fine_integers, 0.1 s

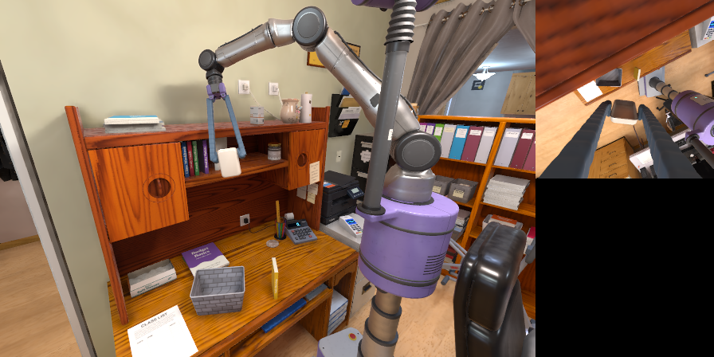R 404 608 746, -38 -6 -92, -27 -95 17, 88. Camera -546 785 957, 89 -34 -31, -35 -94 1
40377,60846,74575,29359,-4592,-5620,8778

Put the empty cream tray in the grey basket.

39631,63736,70191,29462,-4422,-3251,7716
